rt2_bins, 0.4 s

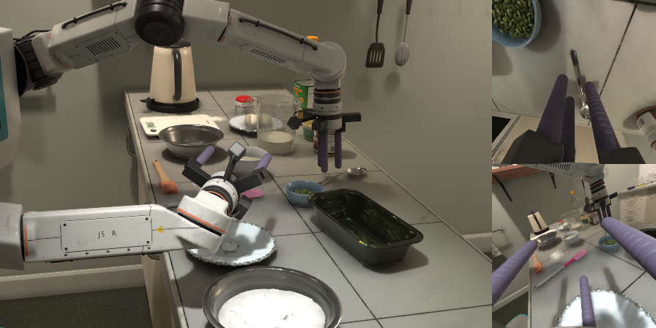R 669 183 136, -26 97 0, 84 23 50, 116. L 733 522 51, 11 -1 -99, -88 46 -10, 34. Camera 1198 -783 578, -44 82 -36, 88 48 4

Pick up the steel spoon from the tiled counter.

0 128 128 128 128 128 128 0 130 135 131 133 136 71 181
